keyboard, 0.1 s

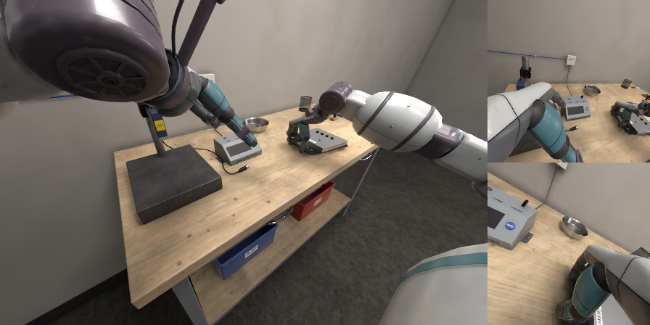R 236 340 655, -1 100 -1, -38 1 92, 37, tips 24 18 153, 22 98 154, 9 54 93. L -29 132 338, 56 74 36, 54 0 -84, 85, tips 22 14 152, 21 -129 153, 9 -54 93. Camera 360, 0 55 83, 100 0 0

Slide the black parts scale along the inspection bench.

R> d12 w5 thumb -1 0 0 index -1 0 0 L> x1
